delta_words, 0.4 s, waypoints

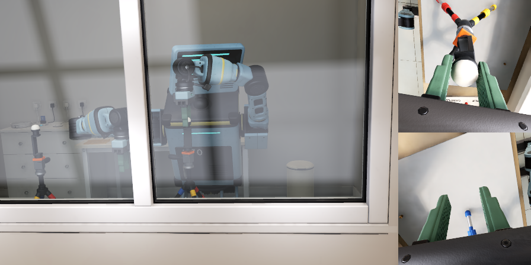R -321 426 1666, -1 100 0, 22 0 98, 38. L -57 242 1592, 1 100 0, -23 0 -97, 31. Base. Camera 643, -1 17 98, 100 4 0

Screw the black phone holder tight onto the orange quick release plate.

R right 0 L up 2 ccw 13 close 2 B500500500
